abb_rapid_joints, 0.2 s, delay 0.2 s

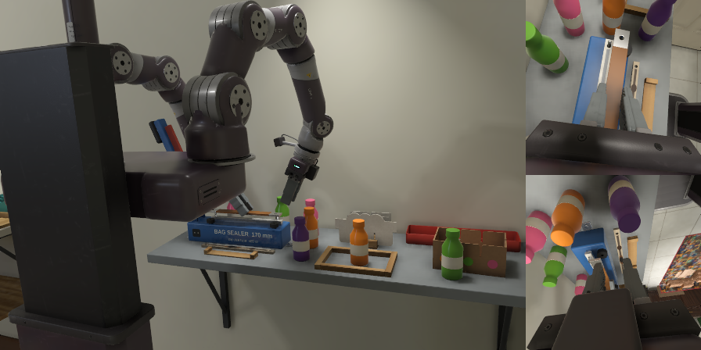R joints 12 30 43 81 40 38 43, 444 -178 164, 0 41 -91, -100 -1 0, 30. L joints -10 52 33 70 70 39 39, 485 -23 109, 1 -60 -80, -100 0 0, 23. Torso joints 824. Base. Camera -678 -599 472, 90 40 -20, 39 -92 -6
T_ROB_R: MoveAbsJ [11.9,30.1,42.9,81.4,40.5,38.2,42.6], vmax, fine, tool0;
T_ROB_R: g_MoveTo 29.8;
T_ROB_L: MoveAbsJ [-10.3,52.3,33.4,70.2,69.7,39.3,38.6], vmax, fine, tool0;
T_ROB_L: g_MoveTo 22.9;
Set_torso [823.8];
Set_base [0.0,0.0,0.0];

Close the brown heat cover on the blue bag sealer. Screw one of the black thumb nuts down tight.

T_ROB_R: MoveAbsJ [11.7,30.0,43.0,81.5,40.6,38.1,42.6], vmax, fine, tool0;
T_ROB_L: MoveAbsJ [-10.0,52.5,33.2,70.1,69.4,39.5,38.7], vmax, fine, tool0;
T_ROB_L: g_MoveTo 0.0;
